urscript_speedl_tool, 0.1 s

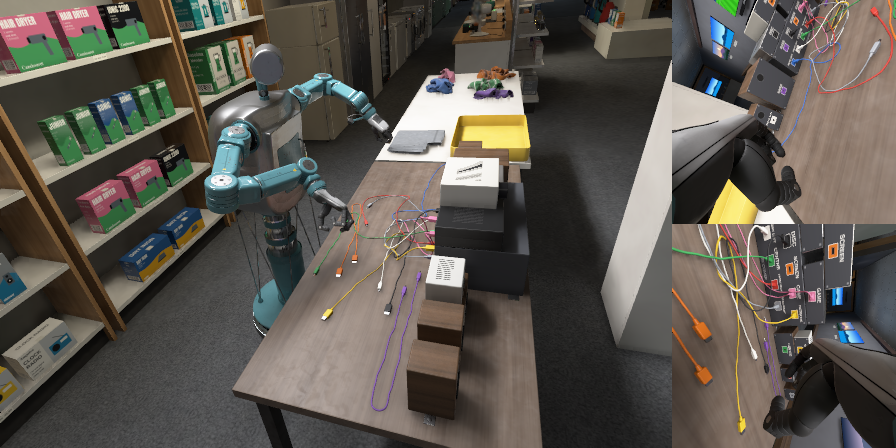R -87 666 1029, -15 78 -61, 97 0 -24, 19, tips 17 23 107, 17 71 108, 7 43 74. L 149 665 1753, 20 96 19, -69 0 72, 8, tips 17 -31 106, 18 -64 108, 6 -44 74. Base. Camera 830, -6 52 85, 99 12 0

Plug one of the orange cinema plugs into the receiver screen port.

speedl(in_tool([0.143, -0.003, 0.170, 0.00, 0.00, 0.00]), a=5) # right
rq_move(201) # right
set_thumb([0.000, 0.000, 0.000]) # right
set_index([0.000, 0.000, 0.000]) # right
set_middle([0.000, 0.000, 0.000]) # right
speedl(in_tool([0.000, 0.000, 0.000, 0.00, 0.00, 0.00]), a=5) # left
rq_move(232) # left
set_thumb([0.000, 0.000, 0.000]) # left
set_index([0.000, 0.000, 0.000]) # left
set_middle([0.000, 0.000, 0.000]) # left
set_base([0.000, 0.000, 0.00])
